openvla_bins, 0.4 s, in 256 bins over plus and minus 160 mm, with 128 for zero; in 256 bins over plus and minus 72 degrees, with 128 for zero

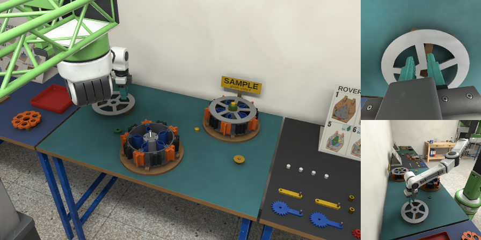R -287 -127 1672, 0 80 60, -7 60 -80, 25. Base. Camera 984, 0 -80 -60

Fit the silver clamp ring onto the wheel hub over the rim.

129 147 142 128 128 128 68 128 128 128
